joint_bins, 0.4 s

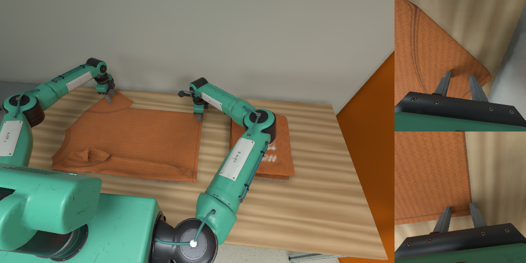R joints 93 30 -110 73 -83 73 -49, 713 -213 16, 1 -1 -100, 100 2 1, 42. L joints 88 25 -103 45 99 -78 -70, 796 292 21, 0 -1 -100, 100 0 0, 42. Torso joints 563. Base. Camera 21 -258 884, 56 4 -83, 9 -100 1

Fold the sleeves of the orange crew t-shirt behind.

126 127 128 126 128 127 127 98 125 126 129 124 127 129 126 98 128 128 128 128
